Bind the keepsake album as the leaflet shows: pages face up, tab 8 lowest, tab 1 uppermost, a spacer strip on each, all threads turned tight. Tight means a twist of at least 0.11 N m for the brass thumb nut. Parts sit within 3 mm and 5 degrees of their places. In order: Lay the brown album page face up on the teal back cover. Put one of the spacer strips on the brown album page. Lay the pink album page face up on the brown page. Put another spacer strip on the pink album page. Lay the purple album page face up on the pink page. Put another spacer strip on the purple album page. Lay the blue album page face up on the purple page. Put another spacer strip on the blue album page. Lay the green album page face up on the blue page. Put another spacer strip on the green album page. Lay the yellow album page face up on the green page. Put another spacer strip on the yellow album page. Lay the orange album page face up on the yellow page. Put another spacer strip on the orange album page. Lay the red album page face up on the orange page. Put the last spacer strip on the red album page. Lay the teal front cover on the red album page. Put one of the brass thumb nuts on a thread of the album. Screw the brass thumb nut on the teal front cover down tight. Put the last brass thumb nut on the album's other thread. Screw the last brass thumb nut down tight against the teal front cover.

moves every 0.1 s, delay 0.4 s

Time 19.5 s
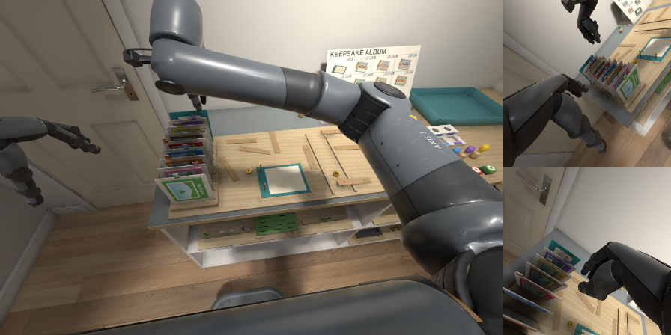C552 R464575362500600500486500599014t517532623i525562625m506562625r487540567e555555322 L417570301500600500480500402096t517513622i529394623m506393625r482393621e399516191 E492552

R486523500503500501500
R490516500
R495509500
hold
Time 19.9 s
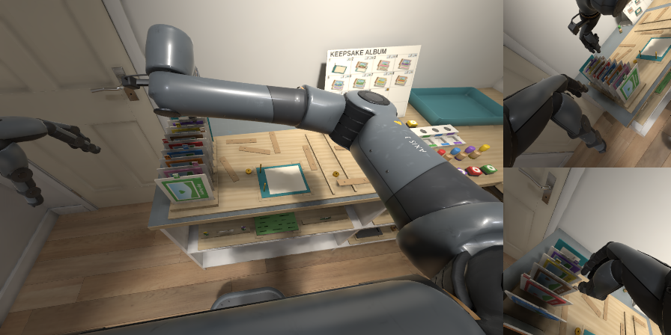C552 R458585362500600504486496599013t517532623i525562625m506562625r487540567e551559322 L417570301500600500480500402096t517513622i529394623m506393625r482393621e399516191 E492552

hold
R500500500
hold
hold
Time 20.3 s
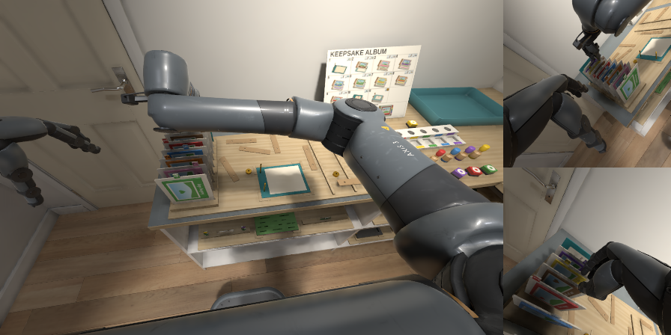C552 R454592362499600506486494599013t517532623i525562625m506562625r487540567e548562321 L417570301500600500480500402096t517513622i529394623m506393625r482393621e399516191 E492552

hold
R497500499
R493501498e495496500
R490503497
R488504497
R490508498500499501500
R493511499
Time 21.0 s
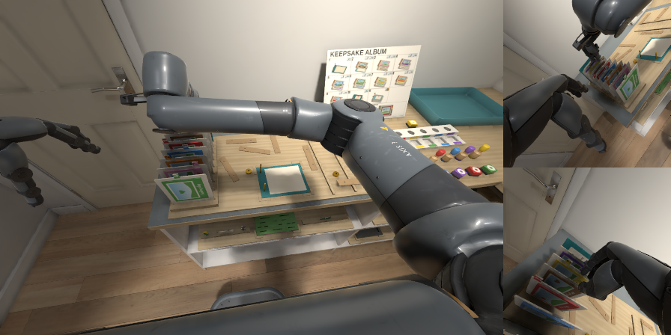C552 R453592362499600506486494599013t517532623i525562625m506562625r487540567e547562321 L417570301500600500480500402096t517513622i529394623m506393625r482393621e399516191 E492552

R497513499
R499513500
R501512501
R501511500
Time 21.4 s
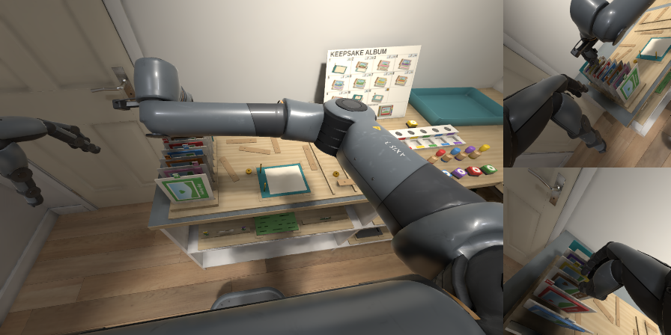C552 R449595361498600506486494599013t517532623i525562625m506562625r487540567e544562321 L417570301500600500480500402096t517513622i529394623m506393625r482393621e399516191 E492552

R501510500
R500508500
R500506500
R500504500
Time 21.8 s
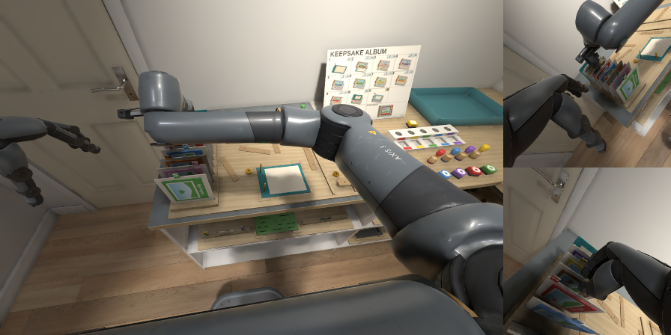C552 R448600361498600506485494599013t517532623i525562625m506562625r487540567e543565320 L417570301500600500480500402096t517513622i529394623m506393625r482393621e399516191 E492552

hold
hold
hold
Rt500504500i500495500m500495500
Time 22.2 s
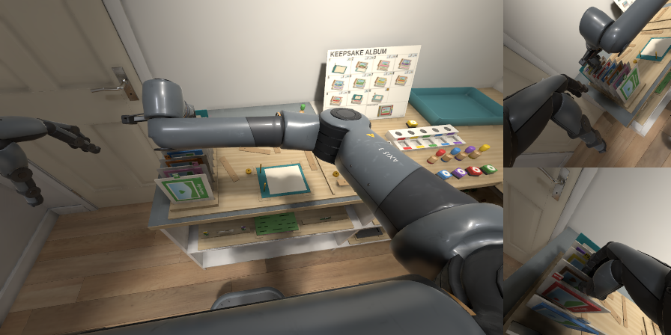C552 R448603361498600506485494599013t517533623i525562625m506562625r487540567e544566320 L417570301500600500480500402096t517513622i529394623m506393625r482393621e399516191 E492552

hold
Ri499494500m500495500
Rt500504500i499494500m500495500
Ri499494500m500495500
Rt500499500i500499499m500497500
Rt501509496i500494497m500496497r500500498
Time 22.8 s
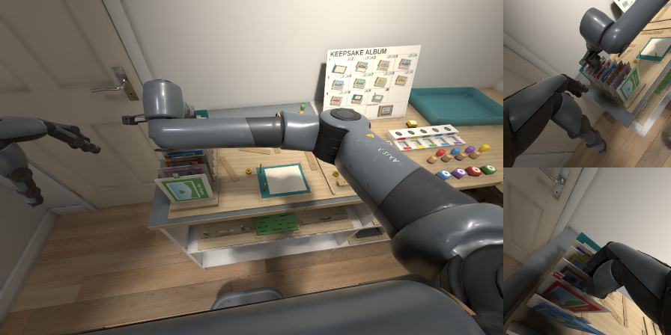C552 R448603361498600506485494599007t517535623i525558625m506559625r487540567e544567320 L417570301500600500480500402096t517513622i529394623m506393625r482393621e399516191 E492552

Rt502520492i499489495m500492495r500500497
Rt503528488i499485494m500488493
Rr500500497
Rr500500497
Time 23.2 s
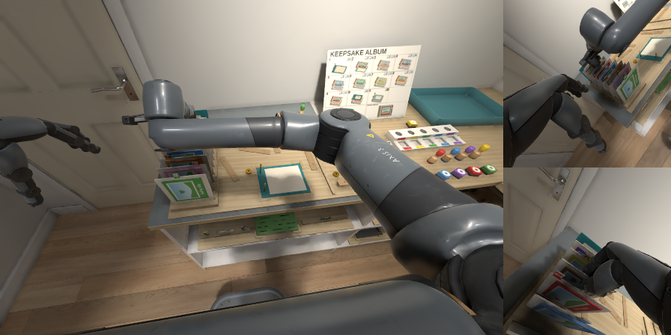C552 R448603361498600506485494599003t517536624i524555625m506555625r487540567e544567320 L417570301500600500480500402096t517513622i529394623m506393625r482393621e399516191 E492552

Rr500500497
R500497500i499485493r500500497
R500493500r500500497
R501487499
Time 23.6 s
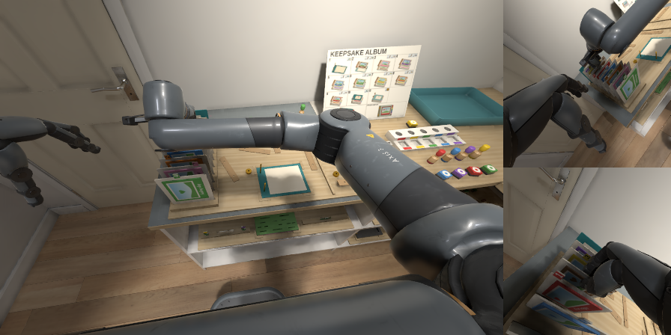C552 R448603361498600506485494599000t517539623i524554625m506555624r487540564e544567320 L417570301500600500480500402096t517513622i529394623m506393625r482393621e399516191 E492552

R501482498t504525488r500501497
R500482498
R500485499e499489502
R500491499t504525489r500501499e501493501
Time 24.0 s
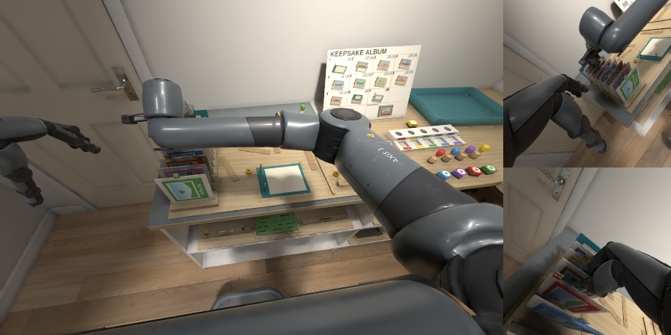C552 R448602361498600506485494599000t517539623i524554625m506555624r487540560e543566320 L417570301500600500480500402096t517513622i529394623m506393625r482393621e399516191 E492552

R500496500
hold
hold
hold
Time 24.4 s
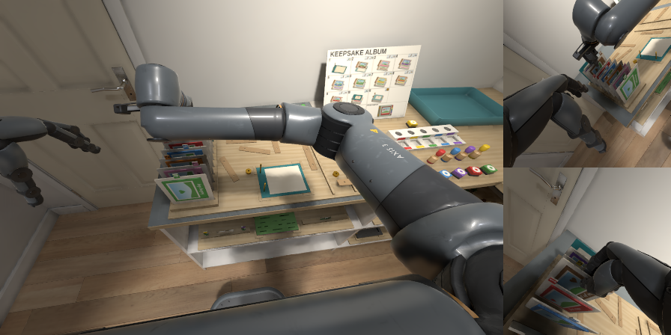C552 R448595360498600506485494599000t517539623i524554625m506555624r487541557e543562321 L417570301500600500480500402096t517513622i529394623m506393625r482393621e399516191 E492552

R508499501
R518497502
R533494505
R544492507
R551492508e545499499
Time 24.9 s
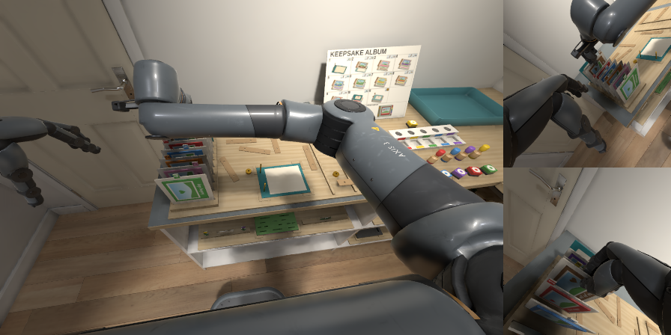C552 R448594360498600506485494599000t517539623i524554625m506555624r487542557e544563321 L417570301500600500480500402096t517513622i529394623m506393625r482393621e399516191 E492552

R553492508e547496496
R550491507498502501500
R544490507496504502500
R536490507493507504500
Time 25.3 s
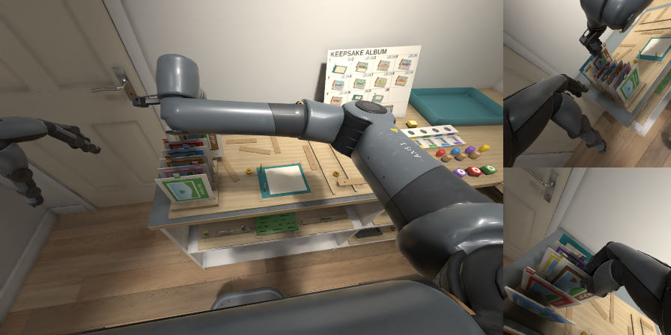C552 R461592363498600506485493599000t517539623i524554625m506555624r487542557e555564321 L417570301500600500480500402096t517513622i529394623m506393625r482393621e399516191 E492552

R530490507491510506500
R526491506489512508500
R524493505488513508500
R525495505488513508500
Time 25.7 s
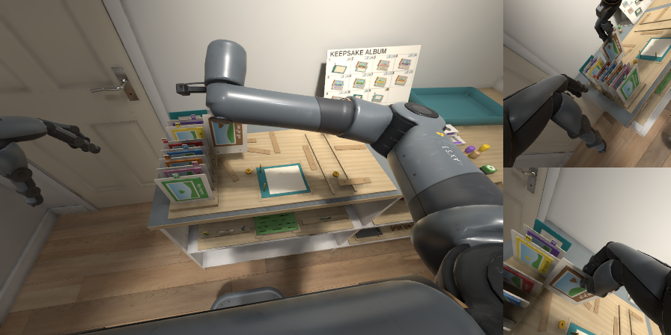C552 R482588366496600504488495599000t517539623i524554625m506555624r487542557e574563319 L417570301500600500480500402096t517513622i529394623m506393625r482393621e399516191 E492552

R525498504488513508500
R526501503488513509500
R526503502488513509500e518503490
R527505500489513508500
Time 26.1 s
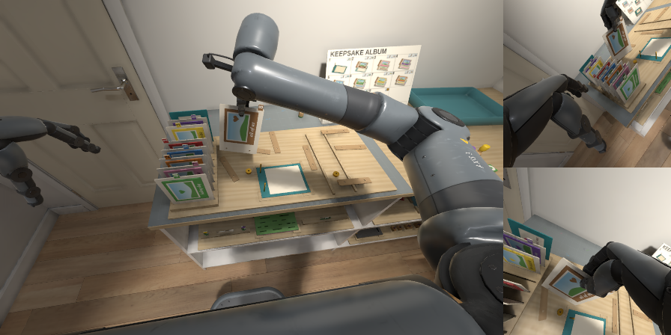C552 R495584369483598488507513599000t517539623i524554625m506555624r487542557e583564315 L417570301500600500480500402096t517513622i529394623m506393625r482393621e399516191 E492552

R526506499489513508500
R526508498488512508500
R526509498488512509500
R527511497488513509500
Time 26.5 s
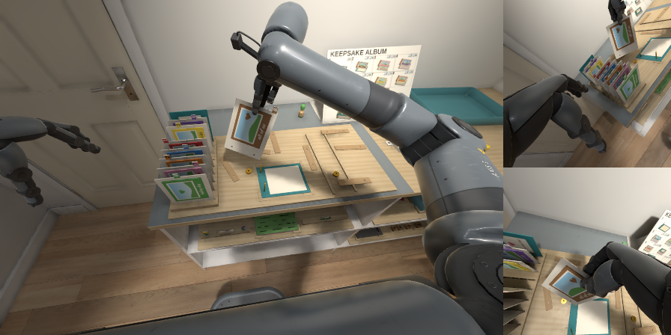C552 R504585369468592477521530593000t517539623i524554625m506555624r487542557e588566312 L417570301500600500480500402096t517513622i529394623m506393625r482393621e399516191 E492552

R526512495488513508500
R526513493489513508500
R526514492489512508500
R525515491488512508500
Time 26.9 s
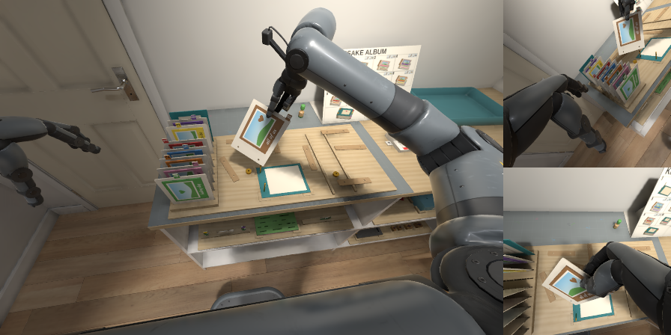C552 R515588369452582469532549581000t517539623i524554625m506555624r487542557e596569307 L417570301500600500480500402096t517513622i529394623m506393625r482393621e399516191 E492552

R525516490488513509500
R524517489488513509500
R523518487488512508500
R523519486489512508500
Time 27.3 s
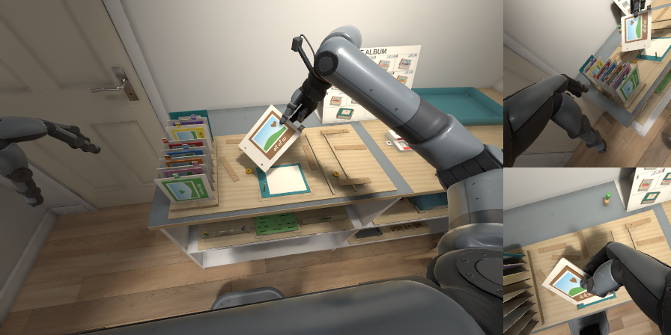C552 R526593366436569467539566564000t517539623i524554625m506555624r487542557e604572299 L417570301500600500480500402096t517513622i529394623m506393625r482393621e399516191 E492552

R522520485489513509500
R521521484488513509500
R520523483488512508500
R519523482489511508500t505525488m500488493r500501499
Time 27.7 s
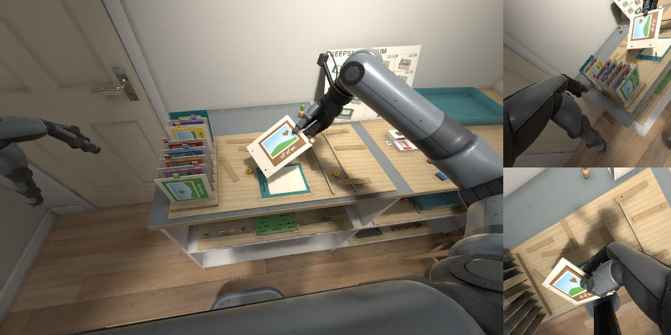C552 R536600361422554470540581543000t517539623i524554625m506555624r487542557e611575289 L417570301500600500480500402096t517513622i529394623m506393625r482393621e399516191 E492552

R517522483490511508500
R513517487492508506500
R508511492494505503500
R504505496
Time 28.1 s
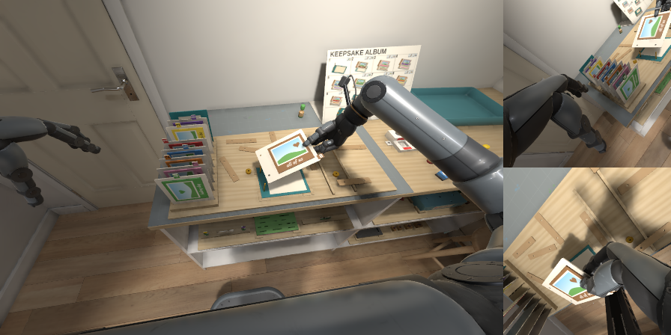C552 R545609355410539478535592520000t517539623i524554625m506555624r487542557e617578277 L417570301500600500480500402096t517513622i529394623m506393625r482393621e399516191 E492552

hold
R500500500500500500500
hold
hold
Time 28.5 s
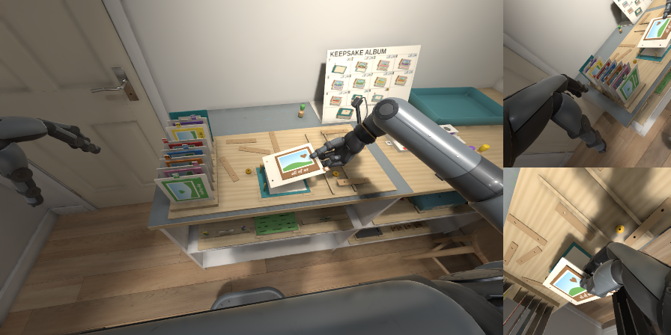C552 R551616350405528486528596505000t517539623i524554625m506554624r486543556e620580269 L417570301500600500480500402096t517513622i529394623m506393625r482393621e399516191 E492552

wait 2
R495502500501501501500
R491504500502501502500
R488506500503501502500
R488506501503501501500
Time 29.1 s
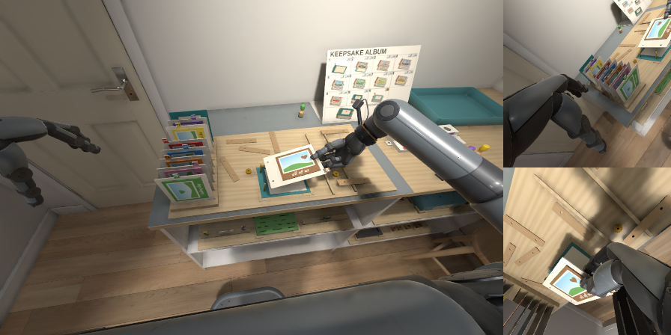C552 R551617349405528486528596504000t517539623i524554625m506554624r486543556e620580268 L417570301500600500480500402096t517513622i529394623m506393625r482393621e399516191 E492552

R492505500
R496503500
hold
hold
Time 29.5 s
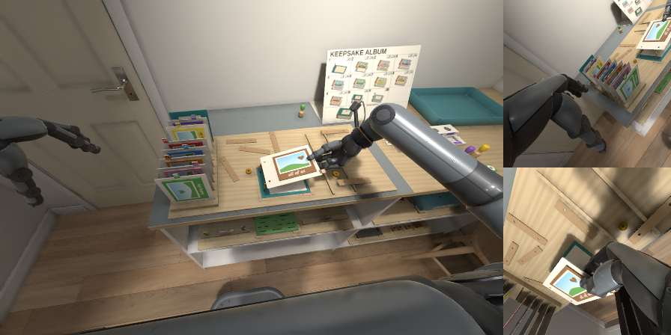C552 R548618350404526488526596506000t517539623i524554625m506554624r486543556e620581267 L417570301500600500480500402096t517513622i529394623m506393625r482393621e399516191 E492552

hold
hold
hold
hold
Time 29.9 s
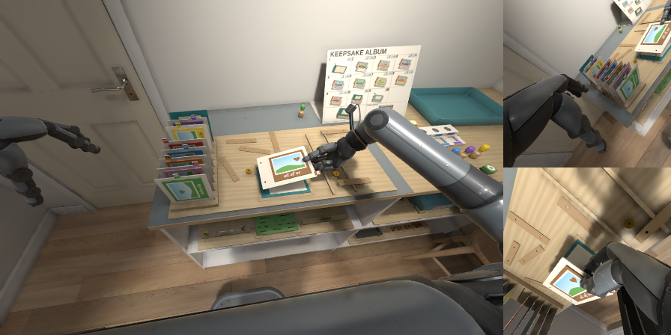C552 R546620350404526489526596507000t517539623i524554625m506554624r486543556e619583267 L417570301500600500480500402096t517513622i529394623m506393625r482393621e399516191 E492552

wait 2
R500501499
R500503499
R500504500
R500504500
R500504500
R500505500
R499505500
R499505500
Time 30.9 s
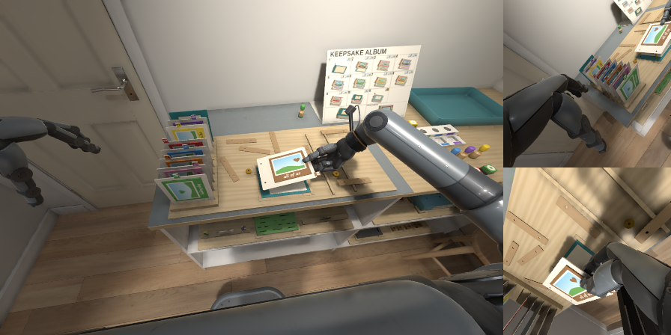C552 R546621350404526489526596507000t517539623i524554625m506554624r486543556e619583267 L417570301500600500480500402096t517513622i529394623m506393625r482393621e399516191 E492552

R500505500500501500500
R500504500t504524489i499484493m500488494
hold
R500501500
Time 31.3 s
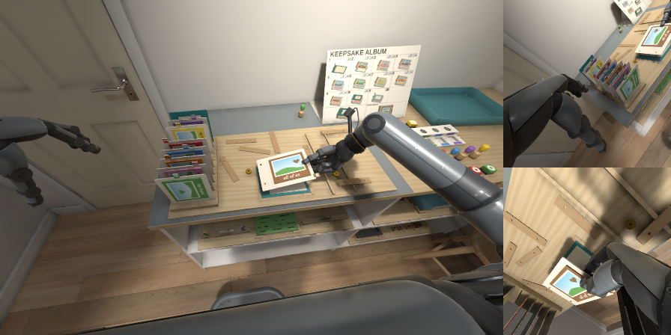C552 R546623350404526489526596507000t517539623i524555625m506554624r486543556e619584267 L417570301500600500480500402096t517513622i529394623m506393625r482393621e399516191 E492552

hold
hold
hold
hold
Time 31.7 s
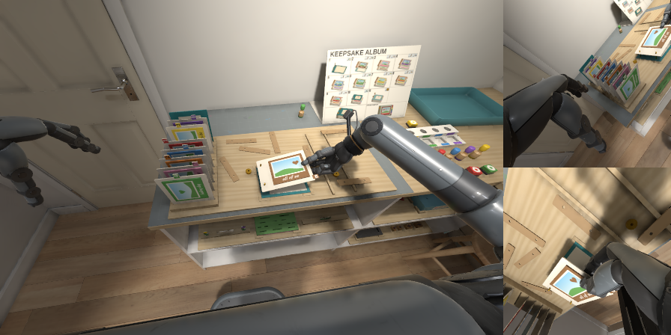C552 R545624350404526490526596507000t517539623i524554625m506554624r486543556e619584267 L417570301500600500480500402096t517513622i529394623m506393625r482393621e399516191 E492552

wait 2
R500501500
R500502499
R500505499500500499500
R499508500501500498500
R499510500501500497500
R499510500500500497500
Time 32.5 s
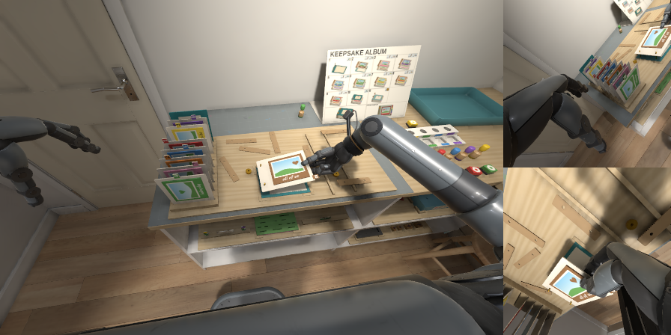C552 R545625350404526490526596507000t517539623i524554625m506554624r486543556e619585267 L417570301500600500480500402096t517513622i529394623m506393625r482393621e399516191 E492552

R499508500500500497500
R499506500
hold
hold
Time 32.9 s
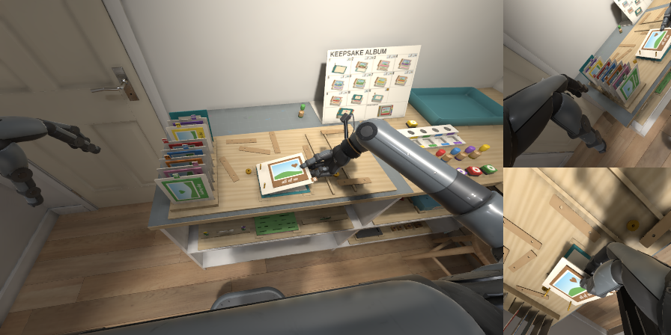C552 R545629349405530489529595508000t517539623i524554625m506554624r486543556e618585267 L417570301500600500480500402096t517513622i529394623m506393625r482393621e399516191 E492552

hold
Rt502513496i499492497m500494497
Rt500501500i500499500m500499500
Rt500499500i500501500m500501500
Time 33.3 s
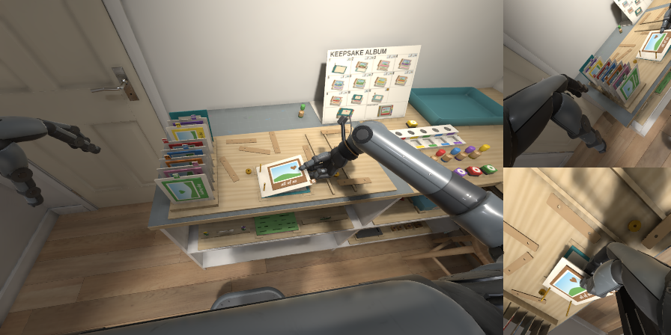C552 R545631350406532490531595508000t517539623i524554625m506554624r486543556e618586268 L417570301500600500480500402096t517513622i529394623m506393625r482393621e399516191 E492552

Rt500499500i500502500m500502500
Rt500499499i500502499m500502499
Rt500498500i500503500m500503500
Rt500494500i501506500m500505500r500498504
Rt500495500r500497506
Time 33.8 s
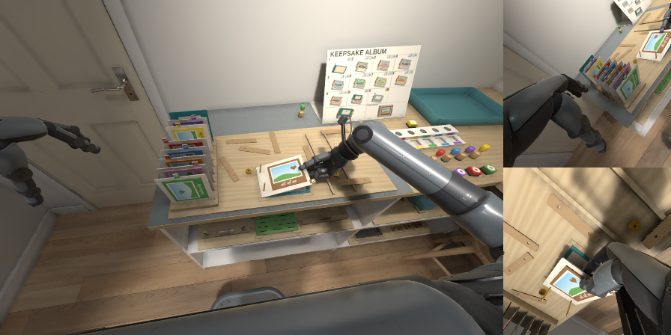C552 R545631350406532490531595508003t517537623i524556625m506556625r486543556e618586267 L417570301500600500480500402096t517513622i529394623m506393625r482393621e399516191 E492552

Rt500497501i500503500r500498507
Rm500501500r500499506
R501500500500500498500r500500505
R501500500500500496500
